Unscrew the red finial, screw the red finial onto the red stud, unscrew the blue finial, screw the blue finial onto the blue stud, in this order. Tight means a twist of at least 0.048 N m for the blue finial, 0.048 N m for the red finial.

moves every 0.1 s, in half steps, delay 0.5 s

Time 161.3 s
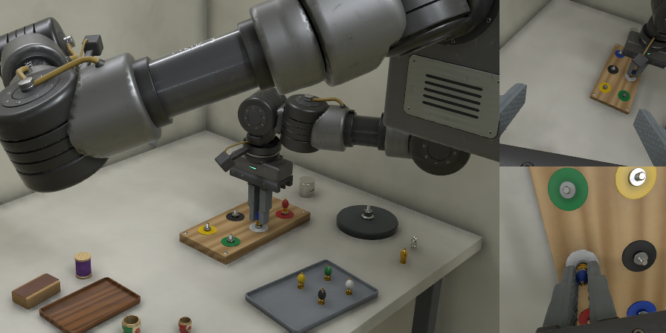C524 R511684595500600500411500545011e585630571 L455625558528561574590511457110e454580447

R501494499500382500500e484488512
R501494499500382500500
R501494499500380500500
R501494499501380499500
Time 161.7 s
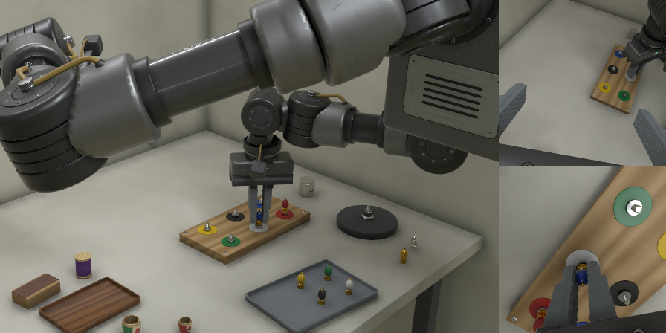C524 R511684595500600500406500465011e585629571 L455625558528561574590511457110e454580447

R501494499501382499500
R501494499500382500500
R501494499500380500500
R503494500501382501500e485486522
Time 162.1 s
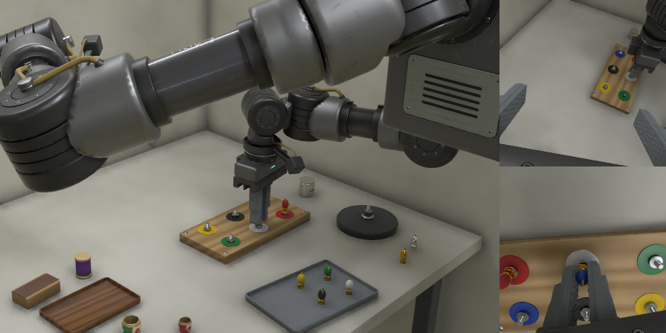C524 R511684595499600499464499407012e582627574 L455625558528561574590511457110e454580447

R503494500501382501500e492494509
R501494501500382500500e497500497
R501494501500382500500e500500494
R501494501500382500500e499500496
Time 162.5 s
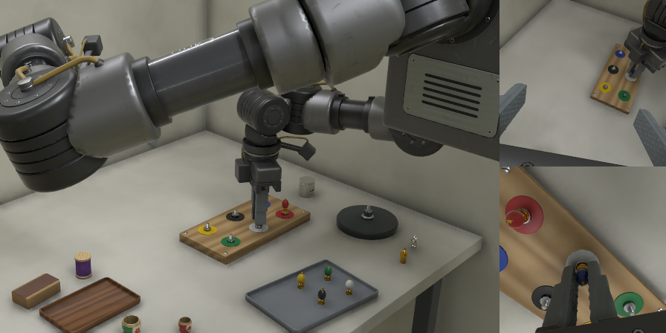C524 R511684595500600499545499411012e578623579 L455625558528561574590511457110e454580447

R501494501501380501500e497498500
R500494500501380501500e497498500
R500494500501382501500e499500499
R500494500500390500500e499500496
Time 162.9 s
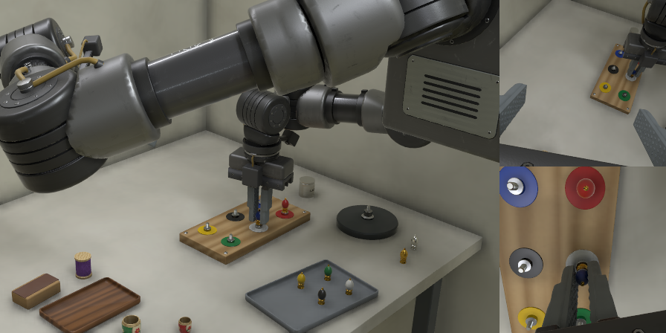C524 R511684595500600499596499473012e577623580 L455625557528561574590511457110e454580447

R500494500500426500500
hold
hold
hold
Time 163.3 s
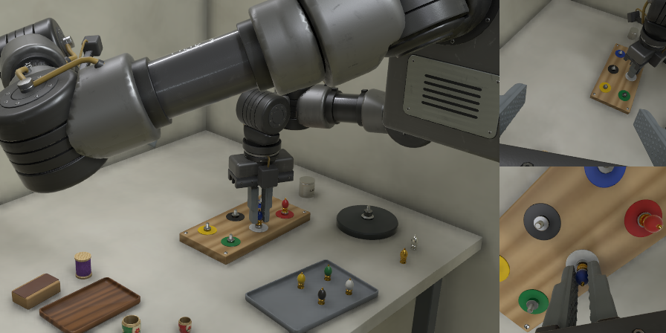C524 R511684595500600500589500545012e577623581 L455625558528561574590511457110e454580447

R500494500500500500510
hold
hold
hold
